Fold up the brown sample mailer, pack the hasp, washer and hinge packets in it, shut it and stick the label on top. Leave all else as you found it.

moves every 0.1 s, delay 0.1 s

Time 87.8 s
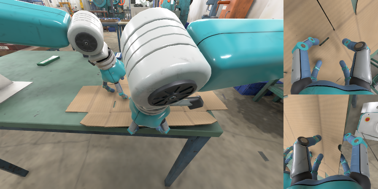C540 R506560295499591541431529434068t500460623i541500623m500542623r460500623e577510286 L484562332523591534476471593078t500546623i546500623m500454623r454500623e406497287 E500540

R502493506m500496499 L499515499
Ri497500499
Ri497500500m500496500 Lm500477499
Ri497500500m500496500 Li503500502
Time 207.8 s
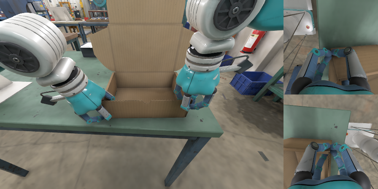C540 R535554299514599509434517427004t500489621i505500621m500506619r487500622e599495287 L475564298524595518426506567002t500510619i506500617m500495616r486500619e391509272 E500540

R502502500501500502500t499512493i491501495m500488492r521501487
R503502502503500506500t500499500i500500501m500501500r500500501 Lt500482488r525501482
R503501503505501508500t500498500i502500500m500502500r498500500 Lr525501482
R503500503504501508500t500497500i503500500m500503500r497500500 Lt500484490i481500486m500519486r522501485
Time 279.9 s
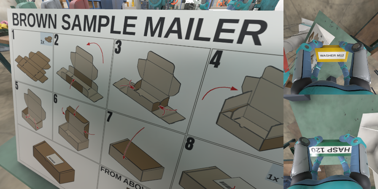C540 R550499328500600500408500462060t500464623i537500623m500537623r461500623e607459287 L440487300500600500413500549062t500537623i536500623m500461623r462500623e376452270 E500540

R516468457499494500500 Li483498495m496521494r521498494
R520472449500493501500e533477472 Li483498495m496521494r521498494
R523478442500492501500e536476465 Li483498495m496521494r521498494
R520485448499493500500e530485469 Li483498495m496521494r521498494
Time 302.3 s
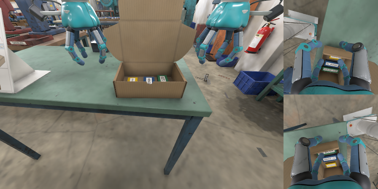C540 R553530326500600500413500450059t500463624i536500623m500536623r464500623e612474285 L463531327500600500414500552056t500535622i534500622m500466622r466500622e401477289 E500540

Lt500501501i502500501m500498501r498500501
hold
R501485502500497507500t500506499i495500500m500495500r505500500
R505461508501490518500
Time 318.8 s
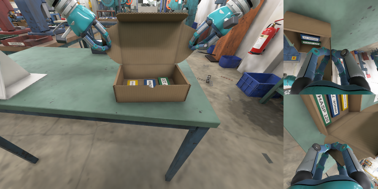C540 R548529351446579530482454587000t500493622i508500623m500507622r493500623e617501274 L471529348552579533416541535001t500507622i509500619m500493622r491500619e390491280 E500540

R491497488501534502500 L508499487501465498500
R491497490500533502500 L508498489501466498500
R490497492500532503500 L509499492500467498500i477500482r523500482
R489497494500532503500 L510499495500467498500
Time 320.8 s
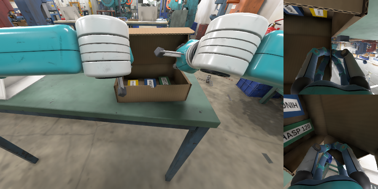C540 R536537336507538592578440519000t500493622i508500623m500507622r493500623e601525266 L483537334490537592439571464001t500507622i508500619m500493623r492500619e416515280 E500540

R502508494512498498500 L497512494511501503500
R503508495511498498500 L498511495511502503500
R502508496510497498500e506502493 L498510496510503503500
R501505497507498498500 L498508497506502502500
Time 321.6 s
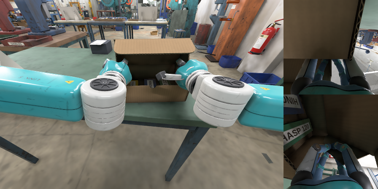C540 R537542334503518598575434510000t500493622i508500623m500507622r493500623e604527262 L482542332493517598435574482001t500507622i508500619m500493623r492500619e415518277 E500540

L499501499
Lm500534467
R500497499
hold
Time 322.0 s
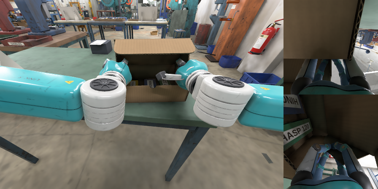C540 R537542334503518598575434510000t500493622i508500623m500507622r493500623e604527262 L482542332493517598435574482001t500507622i508500619m500493623r492500619e415518277 E500540

hold
R502498499501498498500t500520486i468500473m500469472r533500471
R502498499501496497500t500510494i483500490m500484489r517500489
R502498499501497497500t500499500i501500500m500501500r499500500 Lt500478483i478499484m500534466
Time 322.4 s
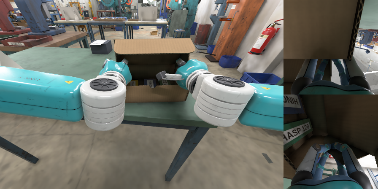C540 R537542334501518598573433511000t500493622i508500623m500507622r493500623e606526262 L482542332493517598435574482001t500507622i508500619m500493623r492500619e415518277 E500540

R501497498500498498500
R500496494t500499500i502500500m500501500r499500500
R499496489t500498499i503500499m500502499r498500499
R499496483t500495499i506500499m500506499r494500499
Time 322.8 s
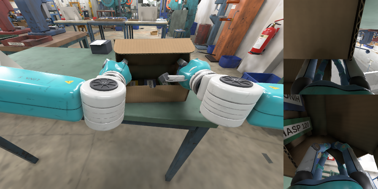C540 R537541332499518598571431513006t500490623i510500623m500510623r490500624e607526261 L482542332493517598435574482001t500507622i508500619m500493622r492500619e415518277 E500540

R500495477i504500499m500504499r496500498e504503493
R500494469t500488501i511500501m500513500r487500499e505504490
R505491466m500514500r488500499e509504486
R530486478i508500501m500511500r491500500e531489484
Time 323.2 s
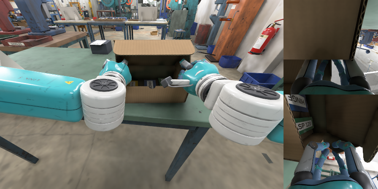C540 R537539322499518598571431513022t500482622i517500623m500517623r482500623e610528256 L482542331493518598435574482001t500507622i508500619m500493622r492500619e415518277 E500540

R552480494t500504500i496500500m500497500r503500500e550470484
R544476504495498498500t500505501i495500500r506500501e544461494
R522474508488496495500m500490501r509500501e526461509
R508475512480494493500t500504500i496500500m500495500r504500500e516457521
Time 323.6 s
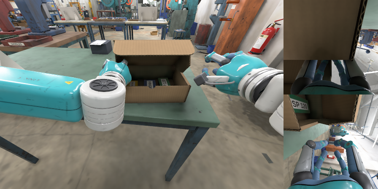C540 R554531319497523597569431519024t500482623i518500623m500520623r481500623e626513255 L482542332493518598435574482001t500507622i508500619m500493622r492500619e414518277 E500540

R505478513475492491500t500502499i498500499m500499499e512450526
R503479513473490490500t500508497i490500496m500492496r509500496
R501481512472489489500t500503499i496500499m500496499r504500499
R500482512471489489500t500506497i491500496m500490496r510500496
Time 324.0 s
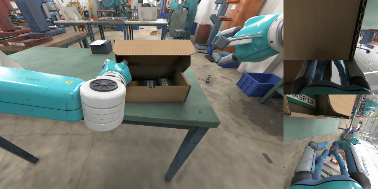C540 R556522324491557582555434551013t500487622i512500622m500514621r487500622e630491265 L482542331493518598435574482001t500507622i508500619m500493622r492500619e415518277 E500540

R499483514470487489500t500497501i504500502m500502502r497500502 Li479499484m500535465r523499482
R497482516469484488500e482468526
R493483517469481487500
R487484516472477488500
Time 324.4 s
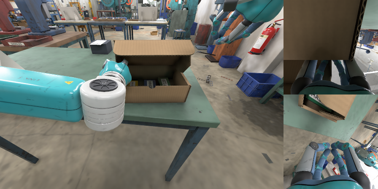C540 R555516330491587548529456585013t500486622i513500622m500513622r487500623e623476277 L482542331493518598435574482001t500507622i508500619m500493622r492500619e415518277 E500540

R479486515475473489500
R471488515478469489500
R465489515481466490500
R461492514486467492500
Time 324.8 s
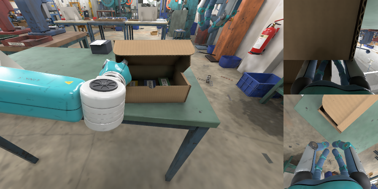C540 R545510336495599511484488598016t500485623i514500623m500514623r485500623e601470290 L482542331493518598435574482001t500507622i508500619m500493622r492500619e415518277 E500540

R456500513492469495500
R448512513497470497500
R445521512500472499500 Li479499485m500535464r523499482
R450526509501478500500
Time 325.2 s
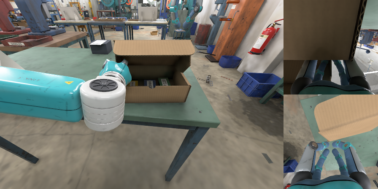C540 R524513342500600499441501581016t500485623i515500623m500514623r485500623e576470297 L482542331493518598435574482001t500507622i508500619m500493622r492500619e415518277 E500540

R464525505501485500500
R481519500501493500500
R494512495
R501507489
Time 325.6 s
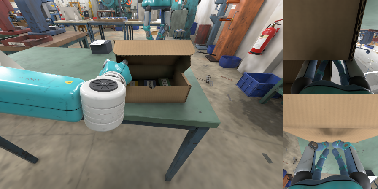C540 R511522343501600500427501569016t500485623i515500623m500514623r485500623e566474296 L482542331493518598435574482001t500507622i508500619m500493622r492500619e415518277 E500540

R503503489
R502500493
hold
hold
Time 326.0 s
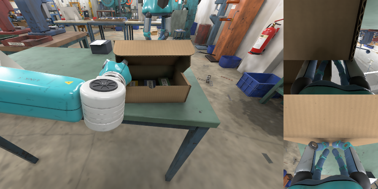C540 R512524340500600500428500569015t500485623i514500623m500514623r485500623e569475297 L482542331493518598435574482001t500507622i508500619m500493622r492500619e415518277 E500540

Rt500500501 Lt500482487i483499488m500531472r519499486
Lt500493496i493500497m500514492r508500496
Lt500501500i501500500m500499500r499500500
Lt500502500i502500500m500498500r498500500
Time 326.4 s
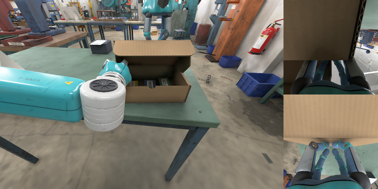C540 R512524340500600500428500569015t500486623i514500623m500514623r485500623e569475297 L482542331493518598435574482002t500508622i508500619m500492623r491500619e415518277 E500540

Lt500503500i503500500m500497500r496500500
hold
Rt500499500 Li502500500
Li501500500m500499500
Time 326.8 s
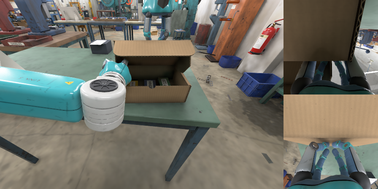C540 R512524340500600500428500569015t500486623i514500623m500514623r485500623e569475296 L482543332492518598435573482008t500511622i511500619m500489623r488500619e415518277 E500540

Li498500500m500499500r501500500
Rt500499500 Li496500500r504500500
L501498498t500500499r505500500
L501498490
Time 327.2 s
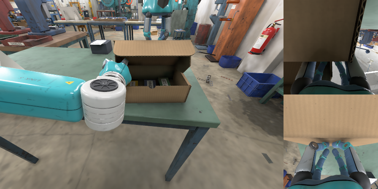C540 R512524340500600500428500569015t500486623i514500623m500514623r485500623e569475296 L482543332492518598435574482009t500511622i510500619m500489623r489500619e415518277 E500540

L501499481r504500499
L499499474r504500498
L493498471500501500500r504500498e492504494
L475493474500510500500i498500499r504500498e460488495
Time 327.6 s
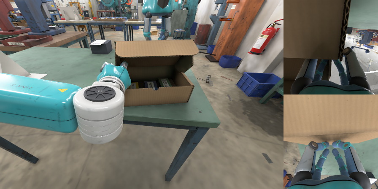C540 R512524340500600500428500569016t500485623i514500623m500514623r485500623e569475296 L482542323493518598435574482010t500511621i509500620m500488623r491500620e413521275 E500540

L458486480500520500500t500500501i505500502r494500503e428467492
R499500497 L466479486493520501500t500499502i505500503r492500504e436457496
R499502495 L487475491485514504500t500498502e464458505
R502504494 L502472494478510507500t500497501i503500501e484456514
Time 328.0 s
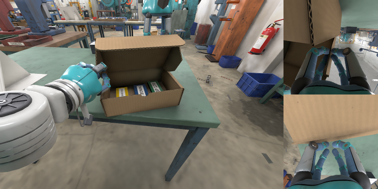C540 R512525339501600500428500569016t500485623i515500623m500514623r485500623e570476296 L470537316516525595431572493010t500511623i514500622m500488623r487500622e391505274 E500540

R502504494 L505471494474508508500t500495500e494453517
R500505493 L506472492473506509500t500496498i495500498m500505498r505500498e501453519
R499506492500500501500 L508474491474505509500t500486491i480500489m500519488r519500489e508458518
R500506492t500500501 L511480491480504507500t500478483i468500478m500530477r531500478e512466516
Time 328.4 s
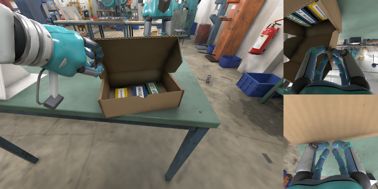C540 R512527337501600500428501569015t500486623i515500623m500514623r485500623e571478296 L472527312521560577421557477005t500508623i514500622m500490622r486500622e390486281 E500540

R500506493 L512485492486502504500t500476480i466500472m500531472r532500473e514478513
R500503495 L520490493492501502500t500478482i469500474m500530473r531500475
L530496496t500479483i471500476r526500478
R501499499 L544501500t500479484m500531473r526500479
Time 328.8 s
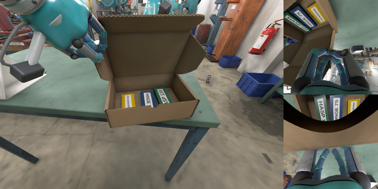C540 R512529335500600500428500569015t500486624i515500623m500514623r485500623e572479296 L479522309519574564417547470000t500505621i509500621m500492621r492500620e399481288 E500540

Rt500500499 L552503502
L537503501
L515502500
hold
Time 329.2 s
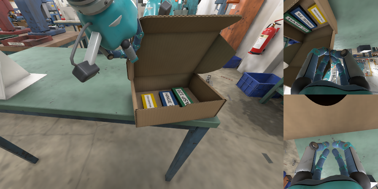C540 R512529335500600500428500569015t500486623i515500623m500514623r485500623e572479296 L495522309519574564417547470000t500505621i509500621m500492621r492500620e414484293 E500540

hold
hold
hold
hold
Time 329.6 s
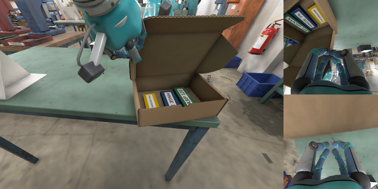C540 R512529335500600500428500569015t500486623i515500623m500514623r485500623e572479296 L496523309519574565417547470000t500505621i509500621m500492621r492500620e415484293 E500540

R500499500
hold
hold
R502492503
R505485507
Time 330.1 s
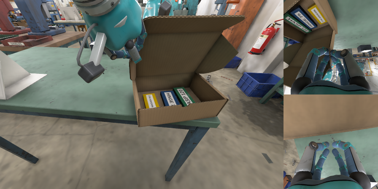C540 R512529336500600500428500569015t500486623i515500623m500514623r485500623e572478296 L496523309519574565417547470000t500505621i509500621m500492621r492500620e415484293 E500540

R510481507
R516481506t500495500i505500500m500505500r496500500e511486501
R528480506500503500500m500506500r495500500e521487500 Lt500480484m500531471r525500480
R541478505500507500500t500495500i505500500r495500500
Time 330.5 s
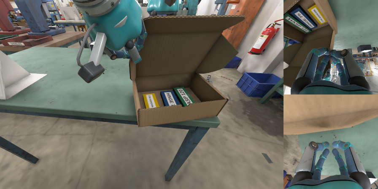C540 R518521339500600500428500569019t500484623i516500623m500516623r484500623e577473296 L496523309519574565417547470000t500505621i509500621m500492621r492500620e415484293 E500540

R556477505500511500500
R567477504500514500500
R570482501500516500500
R567488497500516500500t500496500i505500500m500504500r495500500
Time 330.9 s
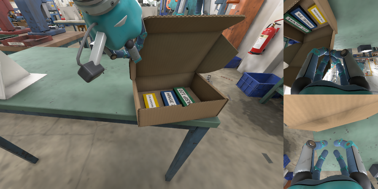C540 R543512341500600500441500581026t500480623i520500623m500520623r480500623e598470292 L496522309519574565417547470000t500505621i509500621m500492621r492500620e415483293 E500540

R562495491502516503500t500491500i509500500m500509500r491500500e553496474
R559500485505516506500e558499465
R558504478509516511500
R555506474514517515500r497500500
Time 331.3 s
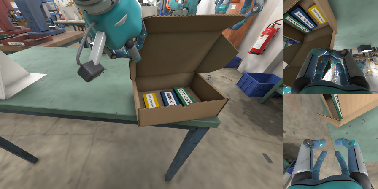C540 R569511336494600506463492592041t500472623i527500623m500527623r473500623e623470276 L496522309519574564417547470000t500505621i509500621m500492621r492500620e415483293 E500540

R546509471517516517500
R533510471518513518500
R512511471521508519500
R494511472523505519500
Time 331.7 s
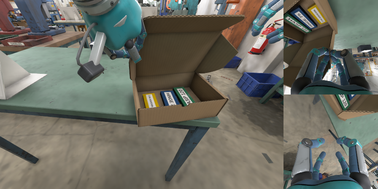C540 R586516325473590534489462592044t500471623i529500623m500529623r471500623e645469245 L496522309519574565417547470000t500505621i509500621m500492621r492500620e415483293 E500540

R480511475521502517500
R473510479519500514500
R470511480518499513500e505520481 Lt500480485m500532470r525500481
R476507484515499511500e504530483 Le498502499
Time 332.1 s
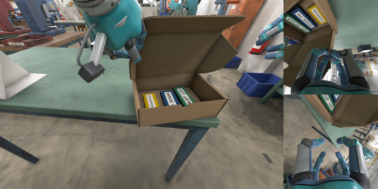C540 R576520315456567559504435576044t500471623i529500623m500529623r471500623e649470232 L496522309519574565417547470000t500505621i509500621m500492621r492500620e415484293 E500540

R488503491508499506500e502519490
Re500507497 Le498498500
hold
hold
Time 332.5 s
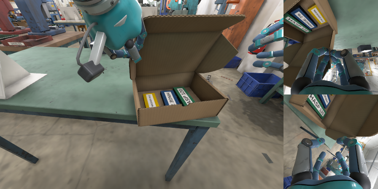C540 R571522312450557565508428569044t500471623i529500623m500529623r471500623e649475229 L496523309519574565417547471000t500505621i509500621m500492621r492500620e415483293 E500540

R501499500
R499501503t500501500i497500499m500497499r503500499
R494507509500498499500t500508498i487500496m500487496r513500496
R489511514500497499500t500502500i496500499m500497499r504500499
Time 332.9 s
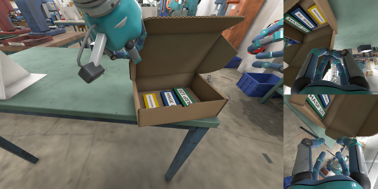C540 R571523313450557565508428569043t500472623i528500623m500528623r472500623e649478231 L496523309519574565417547470000t500505621i509500621m500492621r492500620e415483293 E500540

R487512515500497499500t500510497i486500495m500486495r514500495
R488513514500498499500t500502501i500500502m500500502r500500502
R488513515t500502501r500500502
R488512514t500499501i501500502m500501502r499500502 Lt500481486m500532469r524499482
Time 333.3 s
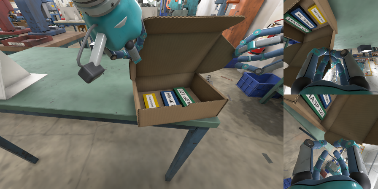C540 R566529320448558563504428569026t500479622i518500621m500519621r481500621e645488239 L496523309519574565417547470000t500505621i509500621m500492621r492500620e415483293 E500540

R490510511t500510496i485500494m500486494r515500494
R493506507t500502499i497500499m500497499r503500499
R497502503t500508497i489500495m500490495r511500495
Rt500495503i509500504m500508504r491500504
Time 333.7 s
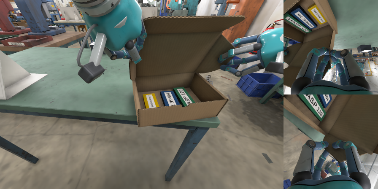C540 R562533324448558563504428569017t500483620i513500620m500513620r487500620e642494242 L496523309519574565417547470000t500505621i509500621m500492621r492500620e415483293 E500540

Ri508500503
Rt500499503i507500504m500503504r498500504
Rt500503501r502500501
Rt500505500i501500500m500496500r505500500
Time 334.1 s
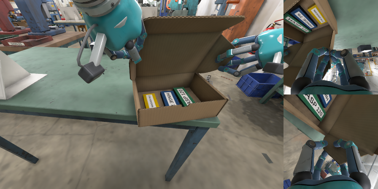C540 R562533324448558563504428569024t500481623i519500623m500518623r482500623e642494242 L496523309519574565417547470000t500506621i509500621m500492621r492500620e415483293 E500540

R500499500t500505500m500495500r506500500 Li471499475m500533468r524499482
Rt500505500m500495500r505500500
Rt500505500m500495500r505500500
Rt500505500m500495500r506500500
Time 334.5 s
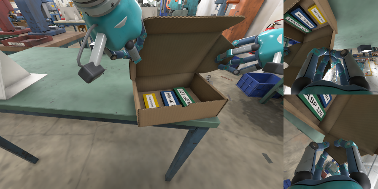C540 R562533325448558563504428569013t500487623i520500623m500513623r488500624e642494242 L496523309519574565417547470000t500506621i509500621m500492621r492500620e415483293 E500540

Rt500505500m500495500r506500500
Rt500501500m500495500r504500500
Rm500494500r501500499
Rm500494499
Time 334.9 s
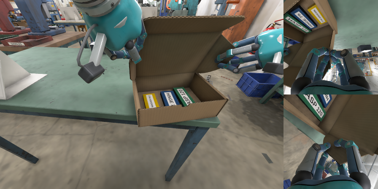C540 R562533324448558563504428569006t500490624i520500623m500509624r491500625e642494242 L496523309519574565417547470000t500506621i509500621m500492621r492500620e415483293 E500540

Rt500511494i488500495m500487492r516500491
Rt500521487i475500486m500475480r530500479
Rt500529478i466500474m500466466r538500465
Rt500527479i475500481r536500466
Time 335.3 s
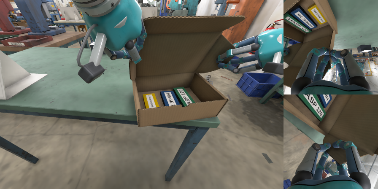C540 R562533325448558563504428569001t500492623i511500619m500506623r494500623e642494242 L496523309519574565417547470000t500506621i509500621m500492621r492500620e415483293 E500540

Rt500526480i476500482m500467468
Rt500525481 Li471499475m500533467r524499483
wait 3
Lt500485490i475499481m500529475r520499487
Lt500494497i490500494m500513492r508500496
Lt500501500i501500500m500499500r499500500
Lt500502500i502500500m500498500r498500500
Lt500503500i503500500m500497500r497500500
Lt500504500i503500500m500497500r496500500
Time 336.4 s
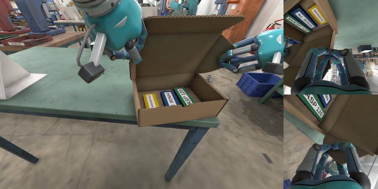C540 R562533325448558563504428569000t500492623i511500619m500506622r494500623e642494242 L496523309520574564417548471005t500508622i511500621m500490621r490500620e415483293 E500540

Lt500514501i512500501m500489501r487500502
Lt500516501i513500502m500487501
L500499500t500516500i509500501m500486501r492500502
Ri477499483m499467468r536500465 Lt500509500i503500501m500488501r497500502
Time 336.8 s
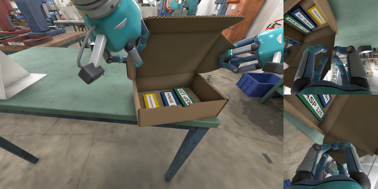C540 R562533325448558563504428569000t500492622i510500619m500506623r494500623e642494242 L496523309520574564417548470031t500523623i522500622m500479622r479500622e414483293 E500540

Ri477499483m499467468 L500499499t500501500i501500500m500494500r498500501
Ri477499483m499467468 L500501497503498502500t500492499i493500498m500508498r505500498
Rt499525481i477499483m498467468 L500504494507495505500t500486496i485500494m500519494r514500494
Rt499524481i477499483m498467468 L500508493510493506500t500486495i483500492m500522492r516500492
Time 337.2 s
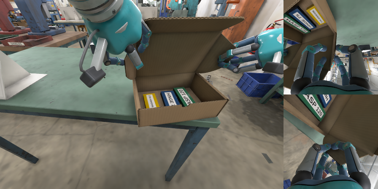C540 R562533325448558563504428569000t500492622i510500619m500506623r494500623e642494242 L495525309515572568417546470027t500520622i518500621m500480621r482500621e418484293 E500540

Rt499524481i477499483m498467468r536499465 L500511493511493506500i488500494m500515494r512500494
Ri477499484m498467469r536499465 L500512496511496504500t500497500i497500500m500504499r504500499
Rt499525481i477499483m498467468 L499513500510498502500t500501502i502500503m500499502r500500501
Rt499525481i477499483m498467468 L498517505509500499500t500503503i504500504m500498503r499500502
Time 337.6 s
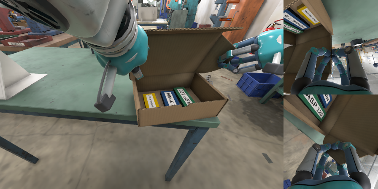C540 R562533324448558563504428569000t500492622i510500619m500506623r494500623e642494242 L495529308506560580416546471008t500512619i509500618m500491618r489500618e425488293 E500540

Rt499524481i477499483m498467468r536499464 L499517508508502498500t500502502r499500502
Rt499524481i477499483m498467468r536499464 L499510506505502498500t500502502i504500503m500496503r497500503
Rt499524481i477499483m498467468r536499464 Lt500509502i511500503m500488503r488500504
Rt499524481i477499483m498467468r536499464 Lt500508502i511500503m500488503r487500504
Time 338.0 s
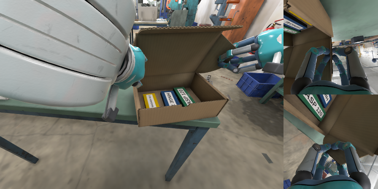C540 R562533325448558563504428569000t500492622i510500619m500506623r494500623e642494242 L495534310509554584417550476016t500516622i514500621m500487621r485500622e424491292 E500540

Rt499524482i478499484m498467468r536499464 Lr490500502
Rt499524482i478499484m498467468r536499464 Li504500501r497500500
Rt499524482i478499484m497467468r536499464
Rt499524482i478499484m497467468r537499464
Rt499524482i478499484m497467468r537499464 Lt500495500i495500500m500504500r505500500
